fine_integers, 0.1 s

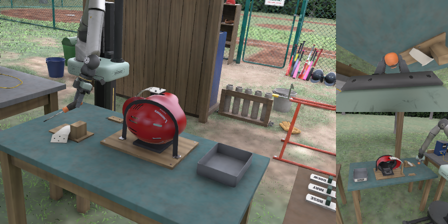R 422 275 92, 32 -17 -93, 48 88 0, 33. Base. Camera 1493 1334 656, -83 -42 -37, -48 87 8
42247,27527,9158,6943,26945,-1265,3255,0,0,0

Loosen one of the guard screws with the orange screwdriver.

42533,27502,12862,7449,28873,-595,0,-1,1,0
